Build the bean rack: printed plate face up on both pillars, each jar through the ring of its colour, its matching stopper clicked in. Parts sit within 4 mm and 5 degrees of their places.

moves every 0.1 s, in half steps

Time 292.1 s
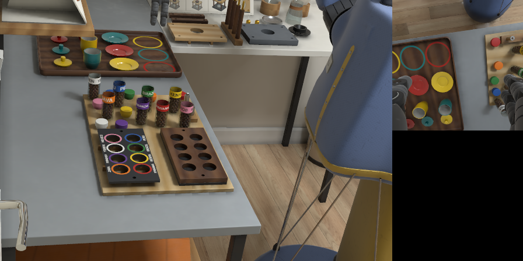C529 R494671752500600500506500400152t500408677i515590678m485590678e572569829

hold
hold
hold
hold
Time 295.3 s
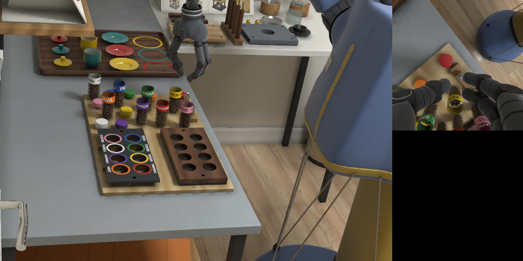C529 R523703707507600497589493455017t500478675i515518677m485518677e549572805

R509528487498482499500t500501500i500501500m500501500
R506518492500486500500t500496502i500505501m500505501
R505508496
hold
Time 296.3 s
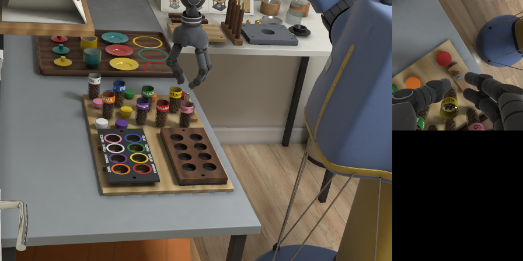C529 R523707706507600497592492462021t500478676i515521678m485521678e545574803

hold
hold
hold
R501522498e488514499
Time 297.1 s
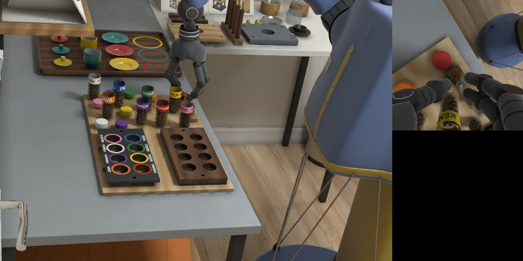C529 R523717705508600498592492462020t500478676i515520678m485521678e540579800

R503512500499500502500e494514505
Rt500505500i500496500m500496500
Rt500505500i500496500m500496500
Ri500496500m500496500
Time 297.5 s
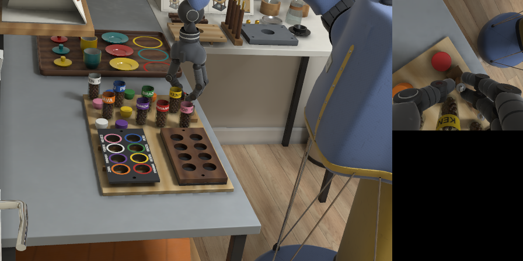C529 R523719705507600497592492462007t500485676i515515678m485515678e539580800

Rt500505500i500496500m500496500
Rt500500501i500496500m500501500
Rt500499500i500495500m500501500
R502496497i500495500
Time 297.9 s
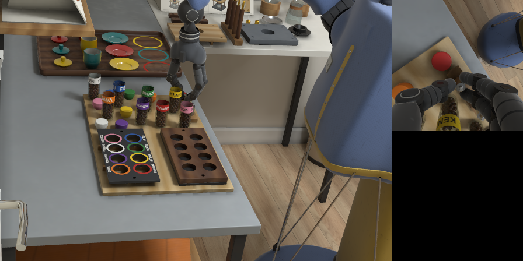C529 R523719705507600497592492462005t500485677i515512678m485515678e539580800

R502482497i500494500
R502464497500498500500t500504499i500499499m500498500
R502442494500492500500t500508497i500498498m500496498
R502428487500488500500t500509497i500497498m500494498e530460499
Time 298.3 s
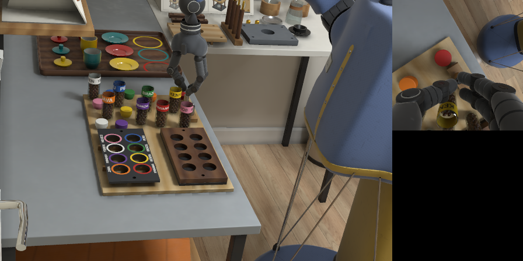C529 R523713705507600497593492465000t500488676i515508677m485514678e542577801

R501422464500486500500t500507497i500496498m500495498e525452476
R501422440501484498500t500499502i500499501m500500501
R500434421501484498500t500499502m500499501
R499446411500484500500m500499502
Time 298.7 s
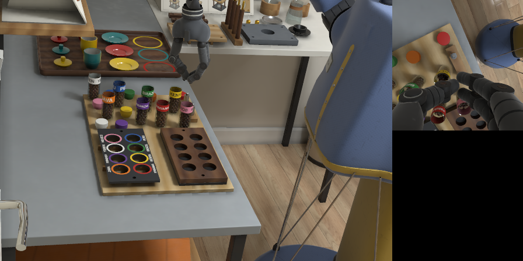C529 R523696692508600498597492476000t500491676i515507678m485511677e546567793

R501462405500484500500m500497501e488476417
R502474401500484500500t500499500m500499500e483480410
R502490398500484500500t500503499i500497499m500498499e477492408
R502508401500484500500t500507497i500494498m500496498e470506407
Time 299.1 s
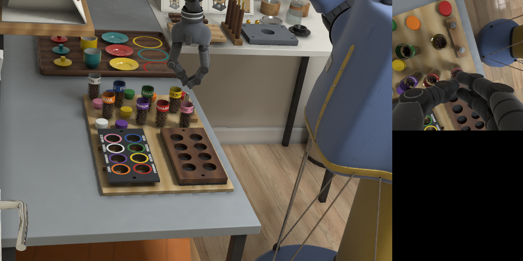C529 R522692671508600500599492488000t500492676i515506678m485508678e542562773

R501532410498484499500t500510496i500492497m500494497e466520414
R501552427497486500500t500506497i500495498m500497498e462530426
R502570460t500501500i500499500m500501500e459540454
R502574487499496502500
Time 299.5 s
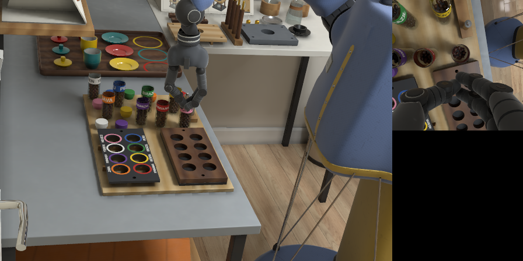C529 R522704659508600500600492496000t500494676i515506678m485508677e535567756

R503564500
R503546500i500498499
R503522500
R503506500
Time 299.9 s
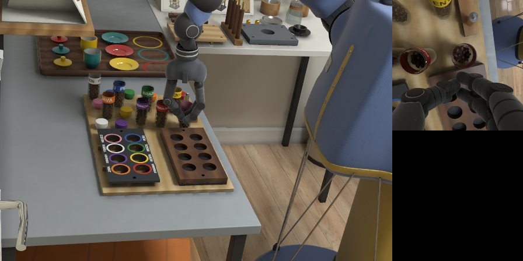C529 R522713659508600500600492497000t500494676i515506678m485508677e530573754

hold
hold
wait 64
R501496498
R503482500t500499500i500500499m500501501
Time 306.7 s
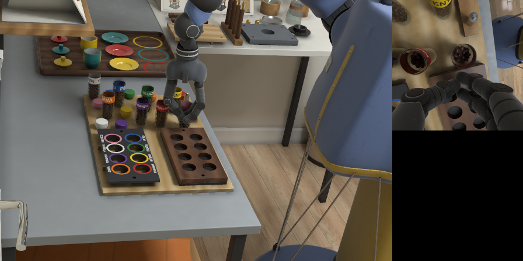C529 R522712659508600500600492497000t500494676i515506678m485508677e530573755

R502464504t500493500i500506500m500506501
R503444520t500486501i500513501m500511501e527470531
R502432538t500486501i500514501m500511501e536462550
R504436564i500510500m500508500e539466572
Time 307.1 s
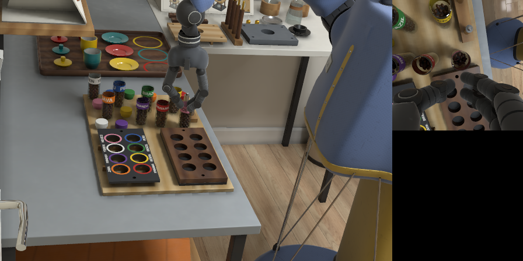C529 R522702663508600500600492497012t500482677i515516678m485517678e535567761

R503450586e541476588
R501470599e536488594
R502488604e532498596
R503508603e525508589
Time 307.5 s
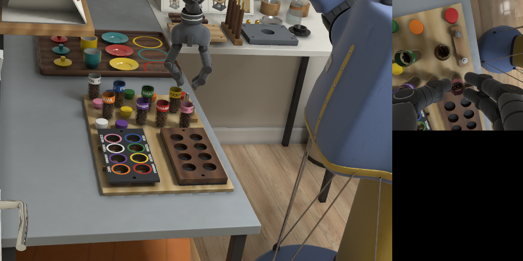C529 R523695683508600499600492497020t500478677i515521678m485521678e544563781

R502524600e518518584
R503540586e507526569
R501550567e497532549
R501550540e487530528
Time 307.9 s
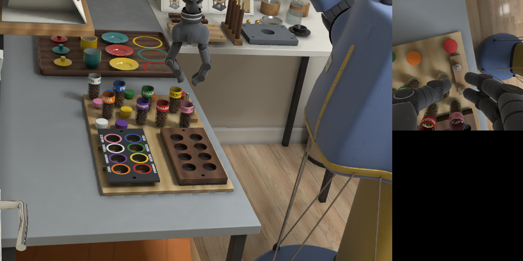C529 R523702700508600499600492497020t500478677i515521678m485521678e546568796

R502540518e483524510
R504522505
hold
hold
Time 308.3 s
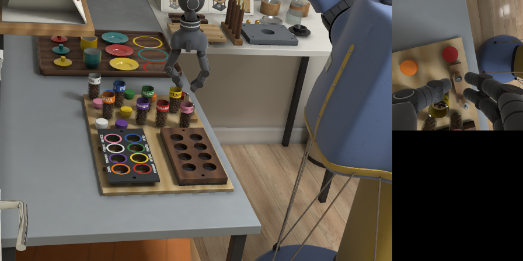C529 R523709705508600500600492497020t500478677i515521678m485521678e544571798

hold
R500518497
R500536497500502500500
R500544497
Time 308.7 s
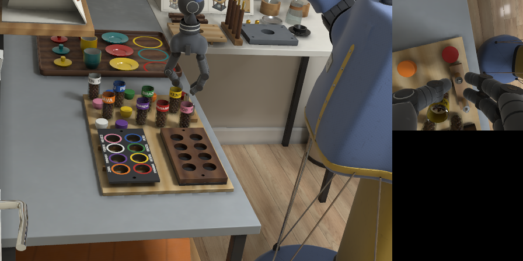C529 R523713704508600500600492496020t500478677i515521678m485521678e542574797

R501536498t500505500i500496500m500496500
R502524497t500506500i500495500m500495500
R504510498t500506500e495506497
R501502498t500506500i500495500m500495500
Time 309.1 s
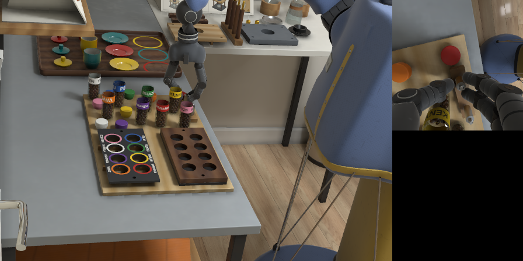C529 R523719704508600500600492496011t500483677i515517678m485517678e539577796

Rt500506500i500495500m500495500
R501498498t500506500i500495500m500495500
Rt500501500i500501500m500495500
Rt500503498i500498499m500498499
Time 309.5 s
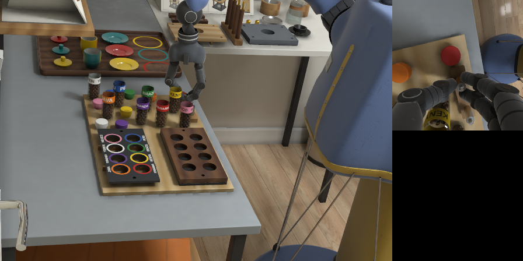C529 R523719704508600499600492496004t500487678i515514679m485513679e539577796

Rt500507497i500495498m500496498
Rt500508496i500494497
Ri500494498m500496498
R501494498t500507497m500496498
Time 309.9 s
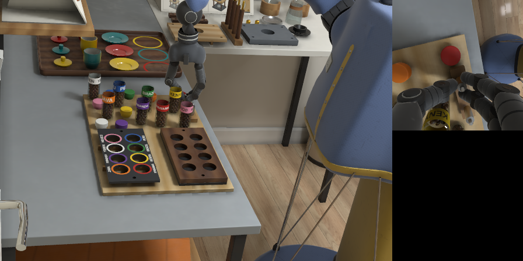C529 R523719704508600499600492496001t500489676i515514678m485512678e539577796

R501482498
R502464497
R503442492
R503426485e532462500
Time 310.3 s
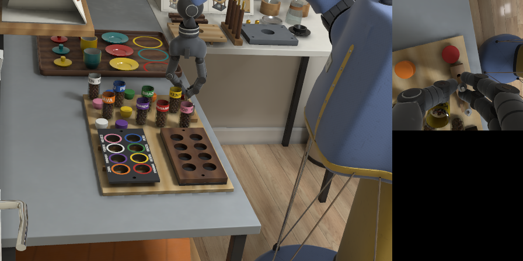C529 R523713704508600499600492496001t500489676i515514678m485512677e542574797

R503420465e528456481
R502422442t500508497i500493498m500495498
R500434424
R500448414t500509496i500492497m500494498
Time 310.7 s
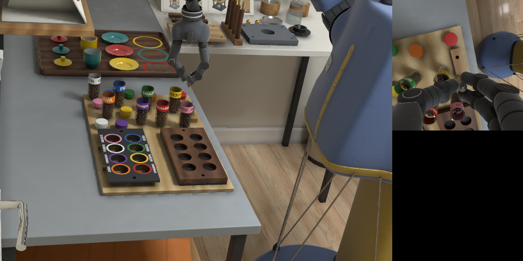C529 R523697693508600500600492496001t500490676i515514678m485512677e546565790

R501462405e489480423
R502474401e485486418
R502490401e476498417
R502508404e468510418
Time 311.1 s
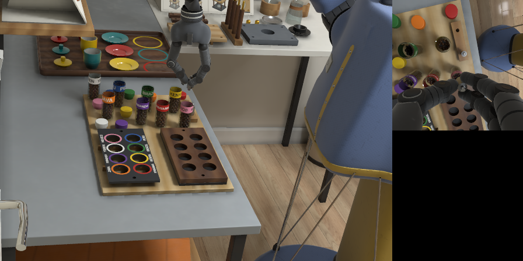C529 R522692676508600500600492496000t500490676i515513678m485512677e543561771

R503532414e463524422
R502554428e457536433
R502570460e457544457
R502574487
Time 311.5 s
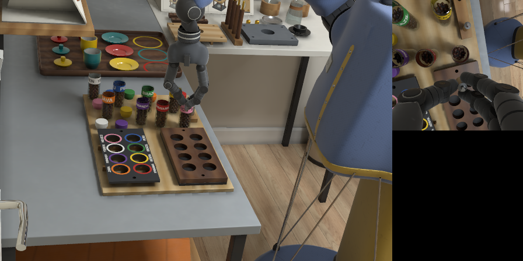C529 R522700659508600500600492496000t500490676i515513678m485512677e535567756

R503564500
R503546500
R503522500
hold
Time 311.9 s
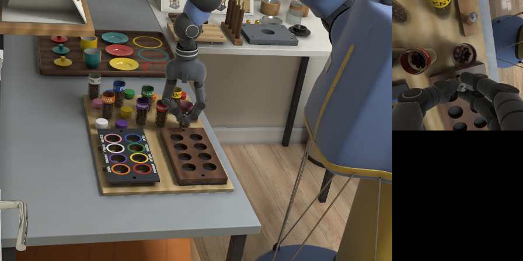C529 R522713659508600500600492496000t500490676i515513678m485512677e530573755

hold
R501498498
hold
R501502498
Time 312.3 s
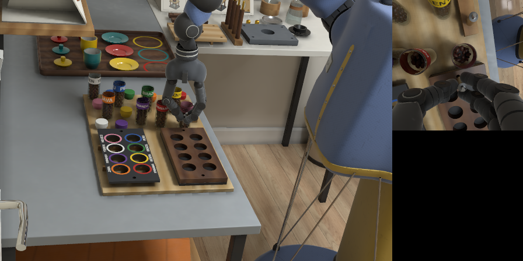C529 R522713659508600500600492496000t500490676i515513678m485512677e530573755

R500504497
R498508499
R500508500
R501510498
